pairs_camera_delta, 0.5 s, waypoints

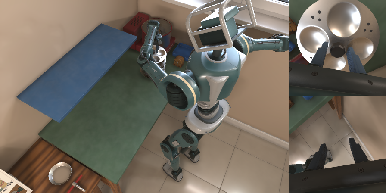R 505 -273 1623, -21 33 92, 80 -47 36, 51. L 58 -316 1517, 1 60 80, -98 17 -11, 44. Base. Camera 1242, 0 -60 -80

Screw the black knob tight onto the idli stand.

R: position x=+0 y=+0 z=+0 | L: position x=+1 y=+0 z=+0 rotation rx=-0.9 ry=-38.4 rz=-51.2 | base forward=+0 left=+0 turn_left=+0.0
